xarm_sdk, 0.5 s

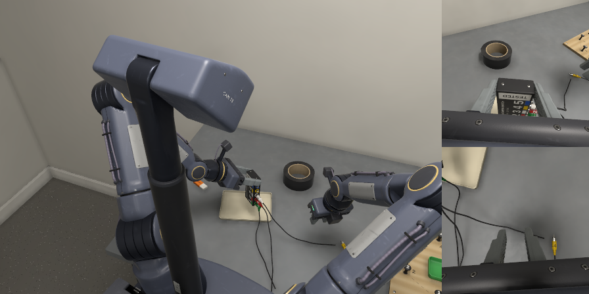R 475 -87 117, 19 31 -93, 72 -69 -9, 28. L 484 150 175, 70 -49 -52, -54 -84 7, 55. Base. Camera -306 -289 1030, 64 45 -63, 54 -84 -5
right.set_servo_cartesian([474.7, -87.4, 117.3, -174.6, -20.7, 44.2])
right.set_gripper_position(214)
left.set_servo_cartesian([483.9, 149.9, 174.7, 172.9, -58.1, -26.5])
left.set_gripper_position(422)
base.move(0.0, 0.0, 0.0)

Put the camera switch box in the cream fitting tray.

right.set_servo_cartesian([483.1, -184.7, 67.8, -179.7, -23.1, 43.0])
left.set_servo_cartesian([484.1, 149.2, 174.9, 172.9, -58.1, -26.4])
left.set_gripper_position(345)
base.move(0.1, -0.1, 0.0)
